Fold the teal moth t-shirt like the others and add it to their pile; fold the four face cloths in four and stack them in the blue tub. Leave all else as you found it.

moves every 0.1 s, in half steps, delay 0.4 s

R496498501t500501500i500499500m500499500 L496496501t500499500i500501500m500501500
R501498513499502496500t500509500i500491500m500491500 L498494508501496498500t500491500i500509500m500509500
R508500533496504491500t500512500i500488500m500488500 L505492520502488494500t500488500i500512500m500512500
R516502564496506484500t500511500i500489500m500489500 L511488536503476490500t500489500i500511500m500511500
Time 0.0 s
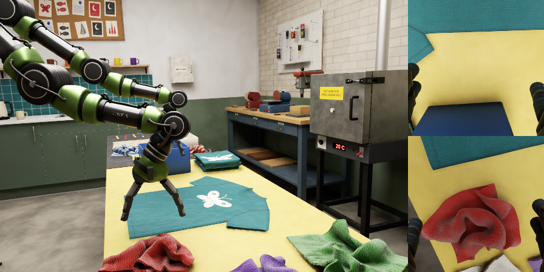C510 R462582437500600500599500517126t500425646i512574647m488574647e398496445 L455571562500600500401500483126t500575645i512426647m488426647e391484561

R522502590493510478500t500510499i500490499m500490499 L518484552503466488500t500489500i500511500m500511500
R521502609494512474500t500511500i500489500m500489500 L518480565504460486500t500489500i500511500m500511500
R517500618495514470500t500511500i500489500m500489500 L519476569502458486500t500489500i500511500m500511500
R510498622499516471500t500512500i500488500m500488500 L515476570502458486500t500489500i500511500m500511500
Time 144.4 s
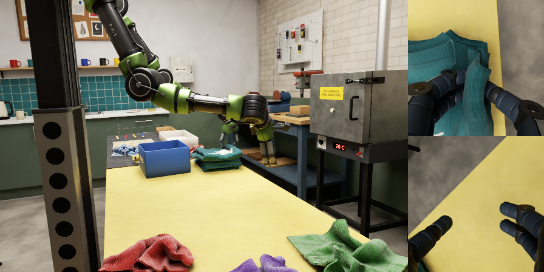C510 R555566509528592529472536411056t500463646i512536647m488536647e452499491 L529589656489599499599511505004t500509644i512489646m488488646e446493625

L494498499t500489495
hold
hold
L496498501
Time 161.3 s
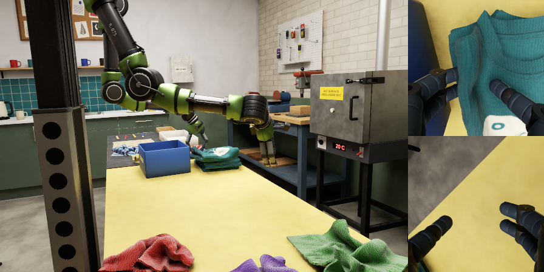C510 R555566509528592529472536411056t500463646i512536647m488536647e452499491 L486585640500600500599500513030t500524645i512477646m488477647e393506602

L500496500
L500494502
L498488502501500496500
L497480503501498494500i500499500m500499500
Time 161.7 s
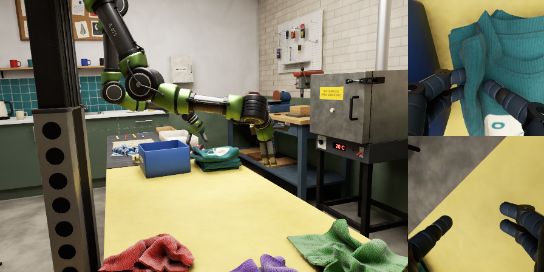C510 R555566509528592529472536411056t500463646i512536647m488536647e452499491 L486585640500600500599500513021t500519644i512481646m488481646e393506602

L495472505502498492500
L494464507500498492500
L494462507500498492500
L494462507502496492500
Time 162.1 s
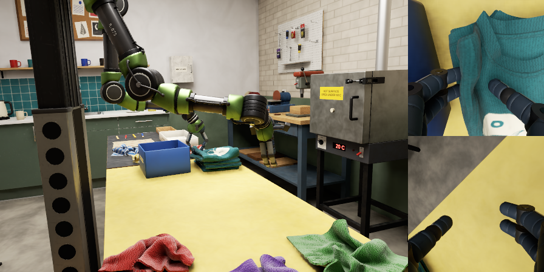C510 R555566509528592529472536411056t500463646i512536647m488536647e452499491 L487584640500600500599500513029t500524645i512478647m488478647e393506602

L497466505502496492500
L497470505502498492500
L495478503501498494500
L495484503
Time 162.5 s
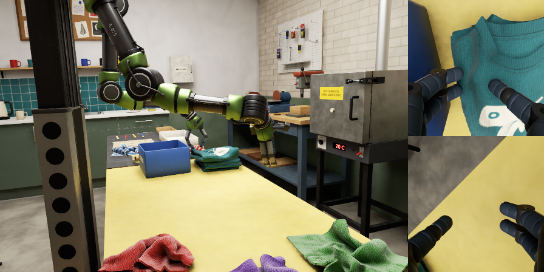C510 R555566509528592529472536411056t500463646i512536647m488536647e452499491 L486579641505600501599495514030t500524645i512477647m488477647e390506600

hold
L498496502500500498500
hold
hold
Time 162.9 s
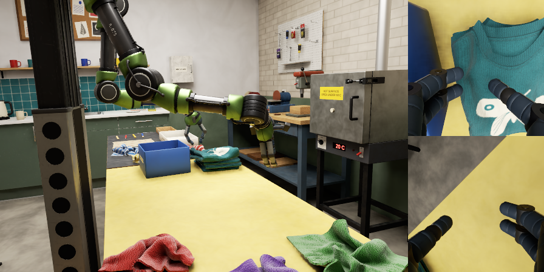C510 R555566509528592529472536411056t500463646i512536647m488536647e452499490 L486573642509600502598491515030t500524645i512477647m488477647e387505599

hold
hold
L500500500
L500500498 B500500502
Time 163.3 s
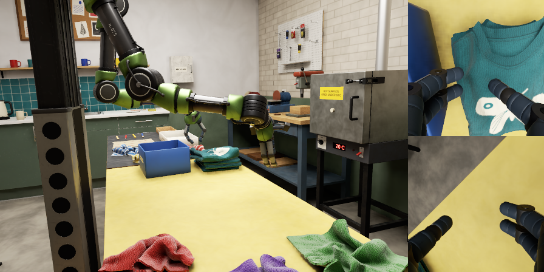C510 R555566509528592529472536411056t500463646i512536647m488536647e452499490 L486572642510599502598490516030t500524645i512477647m488477647e387505598

L505500497500502500500 B500499504
L506498493 B500498506
L510498492500504500500 B500498508
L513498489500506500500 B500498510
L515500487500506500500 B501497512
L518500484498508500500 B501496514
